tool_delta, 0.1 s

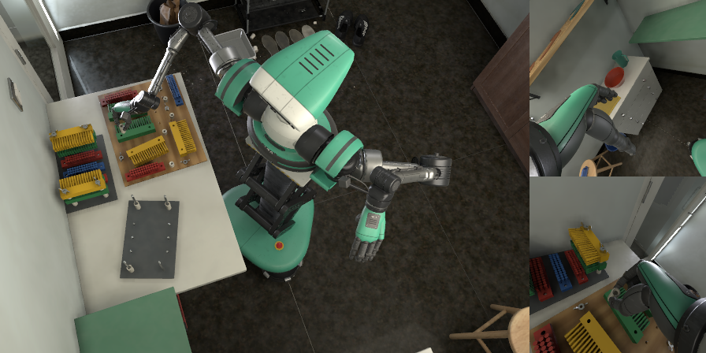R -451 1615 929, -19 94 -28, -83 0 56, 6, tips 15 31 124, 16 59 125, 7 45 62, -10 43 56, -22 42 50. L 356 1284 392, -1 100 -1, 19 1 98, 96, tips 15 12 123, 21 -106 124, 4 -106 125, -13 -107 122, -28 -104 102. Base. Camera 1766, 6 91 41, 100 -7 0

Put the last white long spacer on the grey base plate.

R548468506505501489494t501511497i502490496m500500500r500500500l501499501 L500500500 B500500500
